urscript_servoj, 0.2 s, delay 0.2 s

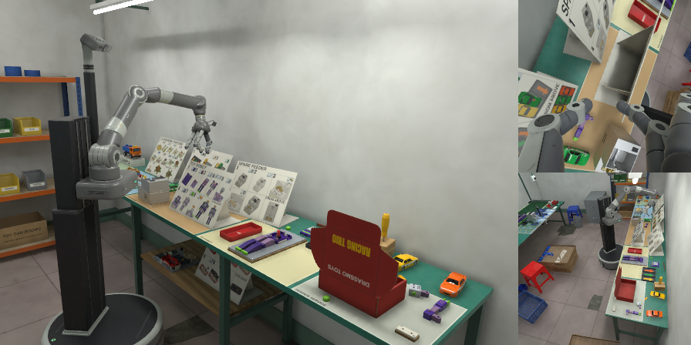R joints -83 42 -44 70 -24 101 127, 452 455 1123, 17 -34 -93, -44 -87 24, 41, tips 0 -33 176, 30 123 159, 0 31 178, -30 123 158. Torso joints 776. Base. Camera 864 -1784 1558, -4 97 -24, 100 4 3
servoj([-1.4493, 0.7408, -0.7706, 1.2286, -0.4200, 1.7689, 2.2243])
rq_move(186)
set_thumb([0.000, -0.033, 0.176])
set_index([0.030, 0.123, 0.159])
set_middle([0.000, 0.031, 0.178])
set_ring([-0.030, 0.123, 0.158])
set_torso([0.776])
set_base([0.000, 0.000, 0.0000])

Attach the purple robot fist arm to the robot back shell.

servoj([-1.4773, 0.8697, -0.7361, 1.0839, -0.3767, 1.9605, 2.3614])
set_index([0.030, 0.125, 0.157])
set_ring([-0.030, 0.125, 0.157])
set_base([0.000, 0.000, -0.0005])
